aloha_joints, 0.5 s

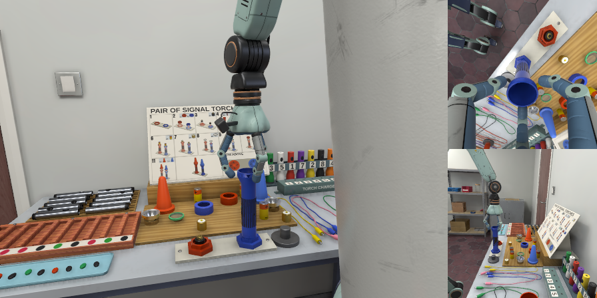R joints 0 18 127 0 28 6, 363 -1 182, 0 0 -100, 100 -9 0, 59, tips 0 -37 146, 32 19 147, -32 19 147. Torso joints 272. Base. Camera -134 303 351, 88 -43 -19, -45 -89 -3
[0.001, 0.307, 2.210, -0.007, 0.487, 0.096, 0.41, 0.000, -0.037, 0.146, 0.032, 0.019, 0.147, -0.032, 0.019, 0.147, 0.272, 0.000, 0.000, 0.000]

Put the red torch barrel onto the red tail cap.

[0.065, 0.209, 2.186, 0.011, 0.608, -0.001, 0.41, 0.000, -0.037, 0.146, 0.032, 0.019, 0.147, -0.032, 0.019, 0.147, 0.272, 0.000, 0.000, 0.000]
